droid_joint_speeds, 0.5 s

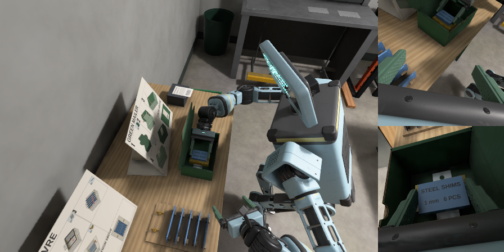R joints 110 -6 -75 70 -76 54 -40, 477 257 908, -20 80 -57, 97 25 0, 75. L joints -41 47 104 120 -40 81 -49, 260 483 1033, 61 -60 -53, -70 -71 0, 110. Torso joints 314. Base. Camera 269 843 1833, 27 -59 -76, -90 -44 2

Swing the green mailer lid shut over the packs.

[0.04, 0.01, 0.02, 0.02, 0.01, 0.02, 0.04, 0.19, 0.00, 0.12, -0.05, -0.05, -0.02, -0.03, -0.02, 0.36, 0.000, 0.000, 0.000, 0.000]
